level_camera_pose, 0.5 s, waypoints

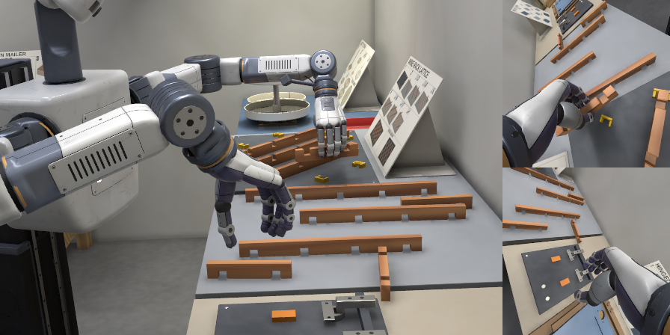R -24 374 896, 0 100 0, 80 0 60, 50, tips 15 14 125, 21 79 126, 4 79 125, -12 80 122, -27 82 109. L 159 494 1699, -2 99 11, -3 -11 99, 10, tips 17 -36 125, 22 -62 124, 4 -61 123, -13 -70 122, -27 -72 109. Base. Camera 598, -2 30 95, 100 6 0
R494593474500600500580500560050t500500500i500500500m500500500r500500500l500500500 L540623675498599511497489599010t500500500i500500500m500500500r500500500l500500500 B500500500

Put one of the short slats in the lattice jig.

Rr500501500 L550627689492599510444487582000t501477491i500511497m501510495
